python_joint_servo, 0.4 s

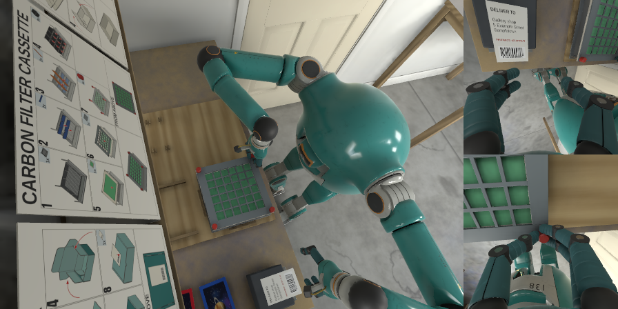R joints 112 56 -68 135 -79 93 22, 325 -90 81, -5 -4 -100, -14 -99 5, 1, tips 0 -9 143, 12 6 144, -12 13 146. L joints 32 99 21 120 -57 94 -52, 370 306 186, 0 -33 -94, -14 -93 33, 67, tips 0 43 145, 12 -41 147, -12 -41 146. Torso joints 375. Base. Camera 666 201 1004, -27 -32 -91, -90 42 11
right.servo_j([1.952, 0.983, -1.181, 2.351, -1.375, 1.622, 0.379])
right.gripper.move(0.001)
right.move_thumb(0.000, -0.009, 0.143)
right.move_index(0.012, 0.006, 0.144)
right.move_middle(-0.012, 0.013, 0.146)
left.servo_j([0.555, 1.721, 0.374, 2.090, -0.996, 1.643, -0.915])
left.gripper.move(0.067)
left.move_thumb(0.000, 0.043, 0.145)
left.move_index(0.012, -0.041, 0.147)
left.move_middle(-0.012, -0.041, 0.146)
torso.move(0.375)
base.move(0.000, 0.000, 0.000)

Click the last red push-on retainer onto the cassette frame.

right.servo_j([1.954, 0.987, -1.176, 2.351, -1.368, 1.626, 0.378])
right.gripper.move(0.000)
right.move_thumb(0.000, 0.016, 0.128)
right.move_index(0.012, -0.012, 0.134)
right.move_middle(-0.012, -0.011, 0.135)
left.servo_j([0.556, 1.722, 0.374, 2.090, -0.995, 1.642, -0.914])
left.move_thumb(0.000, 0.042, 0.146)
left.move_middle(-0.012, -0.041, 0.147)
